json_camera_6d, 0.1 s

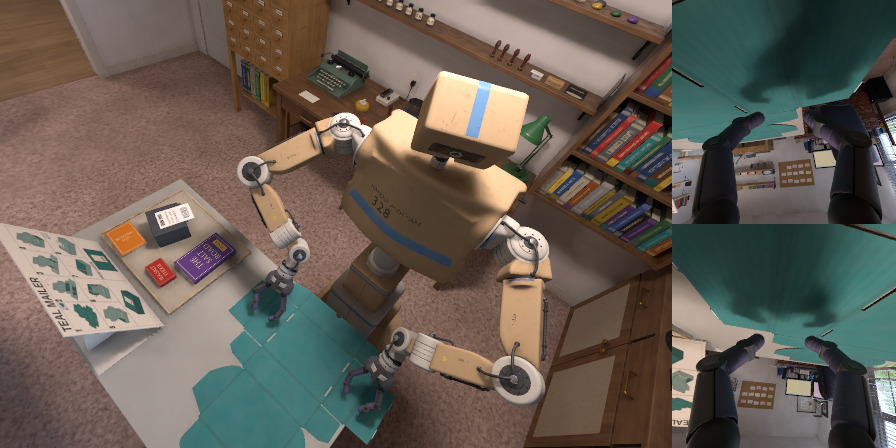R -235 281 996, -51 84 18, 83 53 -14, 48, tips 0 -31 146, 0 33 147. L 54 503 888, -59 78 22, 65 62 -44, 46, tips 0 31 146, 0 -31 147. Base. Camera 1932, 15 -59 -79
{"right": {"position": [-0.235, 0.281, 0.996], "rotation": [0.212, -0.083, 0.974, 0.834, 0.534, -0.136], "gripper": 0.048, "thumb": [0.000, -0.031, 0.146], "index": [0.000, 0.033, 0.147]}, "left": {"position": [0.054, 0.503, 0.888], "rotation": [0.476, 0.114, 0.872, 0.652, 0.619, -0.437], "gripper": 0.046, "thumb": [0.000, 0.031, 0.146], "index": [0.000, -0.031, 0.147]}, "base": [0.000, 0.000, 0.000]}

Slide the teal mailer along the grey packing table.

{"right": {"position": [-0.283, 0.287, 0.981], "rotation": [0.223, -0.075, 0.972, 0.833, 0.533, -0.150], "gripper": 0.046, "thumb": [0.000, -0.031, 0.146], "index": [0.000, 0.031, 0.146]}, "left": {"position": [0.045, 0.541, 0.858], "rotation": [0.466, 0.103, 0.879, 0.660, 0.622, -0.422], "gripper": 0.046, "thumb": [0.000, 0.031, 0.146], "index": [0.000, -0.030, 0.146]}, "base": [0.000, 0.000, 0.000]}
